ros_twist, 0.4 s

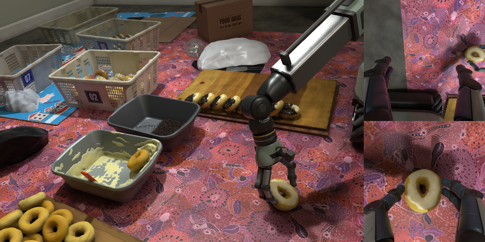R 582 -369 45, 16 34 -93, 91 -42 1, 73, tips 0 -49 145, 12 41 147, -12 42 147. L 602 -94 240, 0 0 -100, 0 -100 0, 126, tips 0 75 145, 12 -74 147, -12 -74 147. Camera 1264 -223 717, -72 -45 -53, -47 88 -12

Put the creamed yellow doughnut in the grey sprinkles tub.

right_twist: {linear: {x: -0.020, y: -0.056, z: 0.096}, angular: {x: 0.01, y: 0.01, z: -0.55}}
right_gripper: {position: 0.069}
right_thumb: {thumb_x: 0.000, thumb_y: 0.002, thumb_z: 0.000}
right_index: {index_x: 0.000, index_y: -0.004, index_z: 0.000}
right_middle: {middle_x: 0.000, middle_y: 0.000, middle_z: 0.000}
left_twist: {linear: {x: 0.000, y: 0.000, z: 0.000}, angular: {x: 0.00, y: 0.00, z: 0.00}}
left_gripper: {position: 0.126}
left_thumb: {thumb_x: 0.000, thumb_y: 0.000, thumb_z: 0.000}
left_index: {index_x: 0.000, index_y: 0.000, index_z: 0.000}
left_middle: {middle_x: 0.000, middle_y: 0.000, middle_z: 0.000}
